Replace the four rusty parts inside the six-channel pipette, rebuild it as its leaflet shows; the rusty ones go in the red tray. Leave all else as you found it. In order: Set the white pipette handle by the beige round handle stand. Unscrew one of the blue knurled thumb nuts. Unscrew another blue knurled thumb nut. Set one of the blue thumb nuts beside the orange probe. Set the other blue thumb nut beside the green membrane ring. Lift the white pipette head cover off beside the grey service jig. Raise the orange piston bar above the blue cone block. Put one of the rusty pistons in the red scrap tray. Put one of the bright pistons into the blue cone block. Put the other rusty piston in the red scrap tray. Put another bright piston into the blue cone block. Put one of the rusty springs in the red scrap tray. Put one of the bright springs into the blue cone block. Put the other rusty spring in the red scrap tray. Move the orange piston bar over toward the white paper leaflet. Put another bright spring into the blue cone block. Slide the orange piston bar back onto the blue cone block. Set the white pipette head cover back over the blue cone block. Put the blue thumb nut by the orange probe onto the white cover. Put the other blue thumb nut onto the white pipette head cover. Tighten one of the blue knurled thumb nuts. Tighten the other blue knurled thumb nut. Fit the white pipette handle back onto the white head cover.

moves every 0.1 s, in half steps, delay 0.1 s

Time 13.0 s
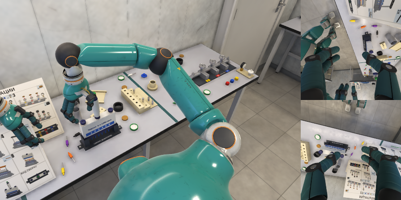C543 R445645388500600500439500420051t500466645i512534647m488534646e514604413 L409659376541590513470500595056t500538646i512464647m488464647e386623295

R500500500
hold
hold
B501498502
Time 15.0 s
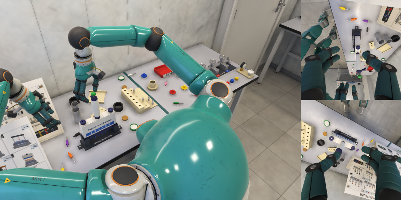C543 R448645417500600500460500409051t500466645i512534647m488534646e509604458 L416659398536590522448499586056t500538646i512464647m488464647e412623313

B514470522
B513472521
B511475518
B510478515
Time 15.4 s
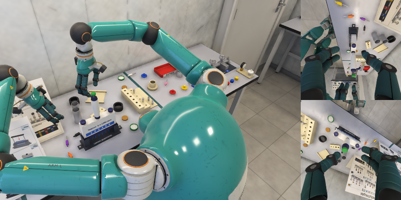C543 R447645426500600500466500406051t500466645i512534647m488534646e505604469 L416659404535590525443500582056t500538646i512464647m488464647e418623319

B508482512
B506487510
B504492507
B502496503
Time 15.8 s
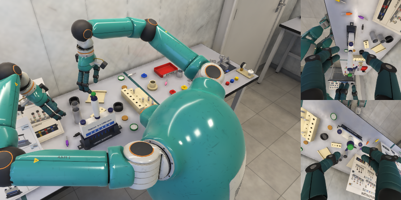C543 R447645429500600500469500405051t500466645i512534647m488534646e503604475 L416659406534590526440500580056t500538646i512464647m488464647e421623322

R500500497
hold
hold
hold
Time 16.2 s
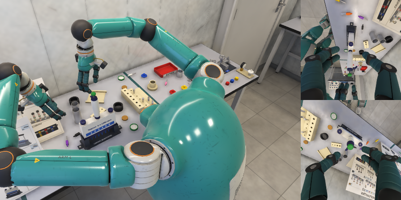C543 R447645429500600500469500405051t500466645i512534647m488534646e504604475 L416659406534590526441500580056t500538646i512464647m488464647e421623322

hold
E508510
E528536
E553568
E572592
